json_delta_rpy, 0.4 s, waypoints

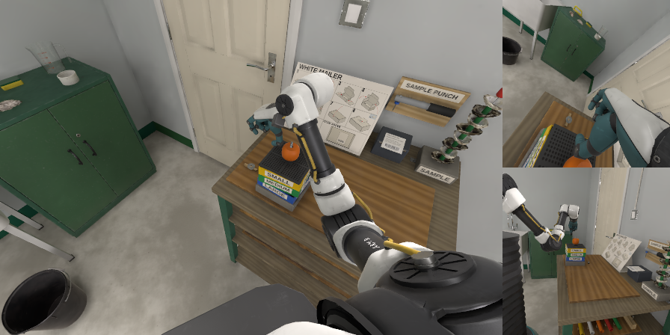R 514 -279 237, 5 0 -100, 88 47 4, 34, tips 16 13 115, 15 79 111, 6 44 75, -10 40 66, -22 39 60. Base. Head -24 49. Camera 64 -37 694, 60 -26 -76, -41 -91 0

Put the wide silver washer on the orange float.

{"arm": {"position": {"x": 54.7, "y": 30.4, "z": -39.0}, "rotation": {"roll": 0.7, "pitch": -1.2, "yaw": -27.3}, "grip": 0.26, "thumb": {"thumb_x": 0.5, "thumb_y": 6.1, "thumb_z": -7.9}, "index": {"index_x": 1.2, "index_y": -4.8, "index_z": -3.6}, "middle": {"middle_x": -0.1, "middle_y": -0.3, "middle_z": -0.1}, "ring": {"ring_x": -0.1, "ring_y": 0.0, "ring_z": -0.2}, "little": {"little_x": 0.7, "little_y": 0.0, "little_z": -0.8}}, "base": {"forward": 0.1, "left": 0.1, "turn_left": 0.0}}
